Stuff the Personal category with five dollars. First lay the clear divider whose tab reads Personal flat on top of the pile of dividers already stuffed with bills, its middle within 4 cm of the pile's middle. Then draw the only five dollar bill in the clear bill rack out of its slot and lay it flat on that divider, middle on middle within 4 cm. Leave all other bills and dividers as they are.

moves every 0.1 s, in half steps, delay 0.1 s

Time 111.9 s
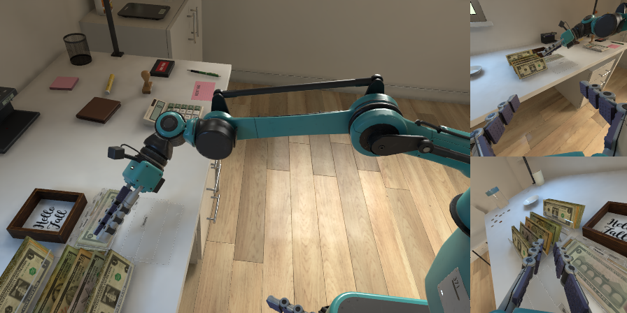C543 R438645341452548426447552567022e573595375 L510633289426534558556484581116e609534264

R500504487498498501500
R502502490
hold
hold
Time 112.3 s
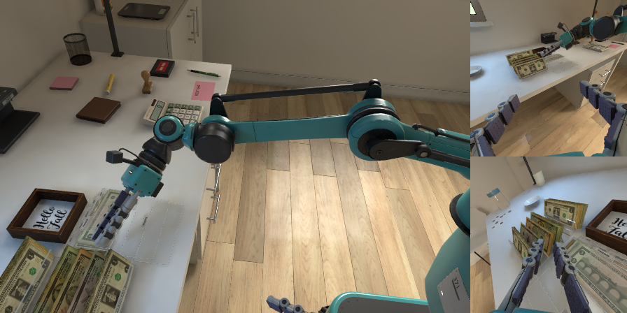C543 R438646340453547425447552567022e573596374 L510633289426534558556484581116e609534264

hold
R501502484
R500506467
R499508456
R498504454
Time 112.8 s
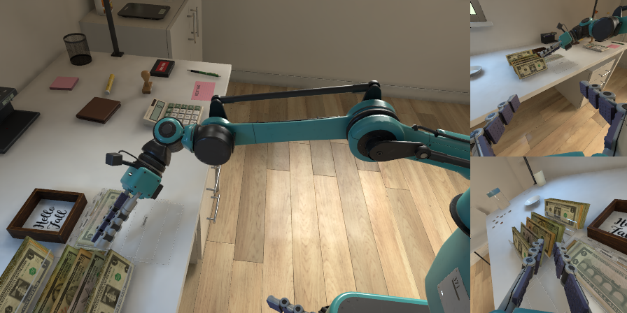C543 R438647338453547425447552566022e573597373 L510633289426534558556484581116e609534264

R500500467
R500496478501500502495
R508490489501494502500
R513484496502490504500
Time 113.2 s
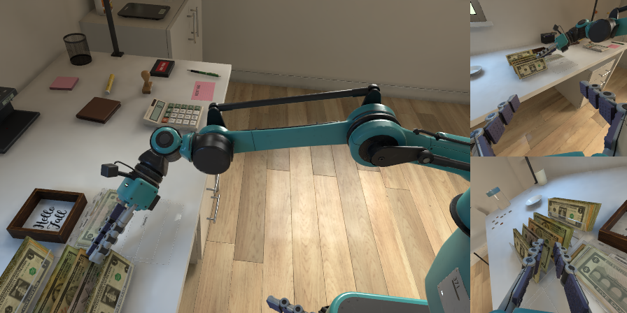C543 R437648332453547425446552567022e572597370 L510633289426534558556484581116e609534264

R513484500502490504500
hold
hold
R504496500500498500483
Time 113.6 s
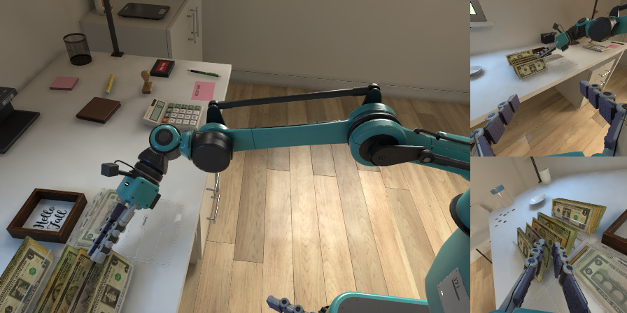C543 R439646331455547424443550565017e572597371 L510633289426534558556484581116e609534264

hold
hold
hold
hold
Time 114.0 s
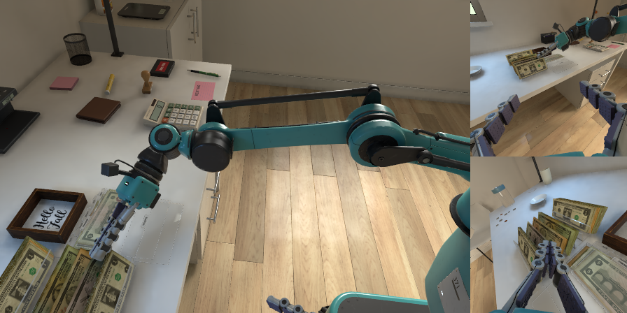C543 R439646331456547424442550564001e572597371 L510633289426534558556484581116e609534264

hold
R503486501502494513500
R503478501501490526500
R503468501503486539500
R503464501504484545500
R503462501503482547500
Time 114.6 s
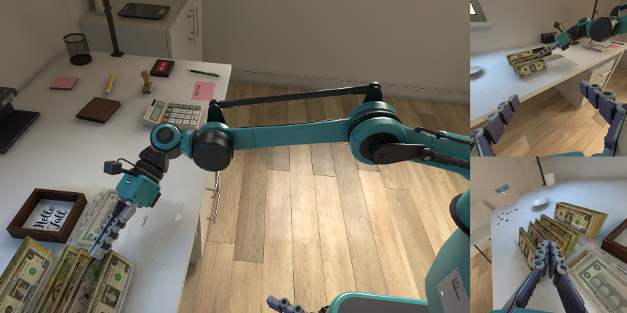C543 R439644331455543422435544562001e573596371 L510633289426534558556484581116e609534264

R503462501504482549500
R504458503502482550500
R504454503502482550500
R503442505500482551500
